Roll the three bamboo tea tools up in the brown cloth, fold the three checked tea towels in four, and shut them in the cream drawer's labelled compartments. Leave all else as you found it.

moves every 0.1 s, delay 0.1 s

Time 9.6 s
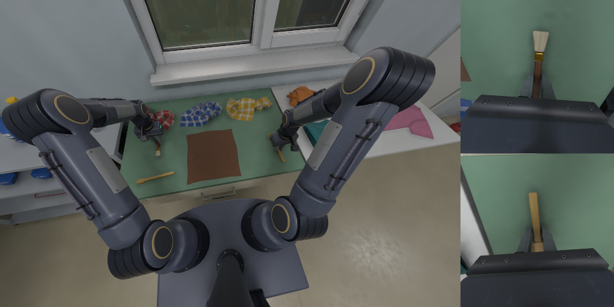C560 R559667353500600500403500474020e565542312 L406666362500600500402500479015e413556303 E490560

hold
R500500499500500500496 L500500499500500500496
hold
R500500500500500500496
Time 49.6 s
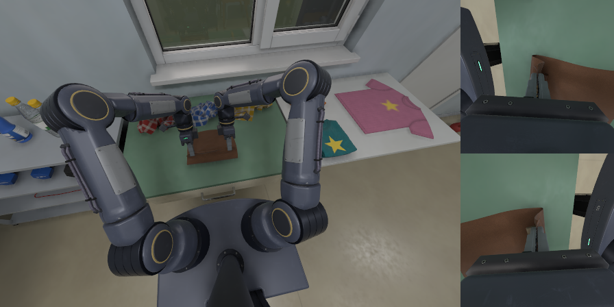C560 R498656348508589456517455412002e544559333 L455656340508589455484545588002e422557309 E490560

R499502506496500499500 L498501506497500500500
R500501505 L499501504498500500500
R500500503499500500500 L500501502498501500500
R500500501499500500500 L500500501
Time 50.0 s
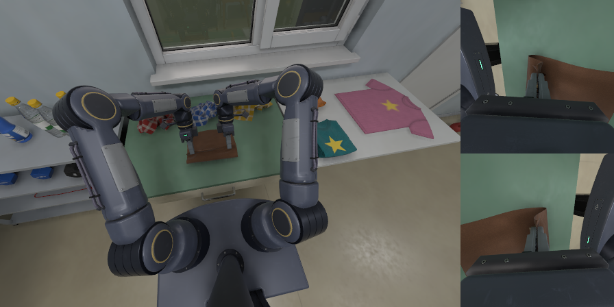C560 R498657351509587452516451414002e543563336 L455657342509587451484550585002e422561312 E490560

L500499500500500500500
hold
hold
R500500500498500500500 L499500500498500500500
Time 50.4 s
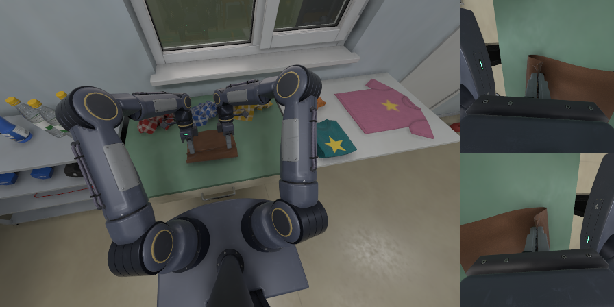C560 R498657351509587451516450415002e542564337 L455657343509587451484550585002e423562312 E490560

R500501502496500499500 L499501502496500499500
R500502504494500499500 L499503504494500499500
R500502504493500498500 L499503504492500499500
R500503505492500498500 L499503505491500499500
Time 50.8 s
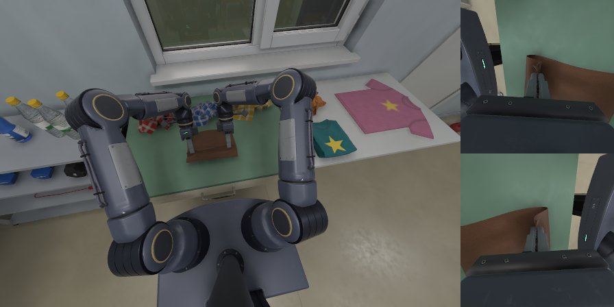C560 R498658352510583445515444418002e541567339 L454658344510583445485556582002e423565315 E490560

R499503505491500498500 L499503505491500499500
R499503505492500499500 L499503505492500499500
R500502504493500499500 L498502504493500498500
R500501503495500499500 L499502503495500499500
